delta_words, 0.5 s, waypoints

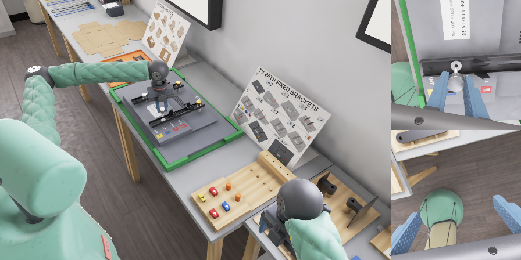R 210 729 335, 0 100 0, 54 0 -84, 110. L -151 885 1055, 0 100 0, 96 0 27, 23. Camera 1019, 0 69 72, 100 0 0

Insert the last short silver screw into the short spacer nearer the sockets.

R right 0 tipaway 0 L right 1 down 26 close 9
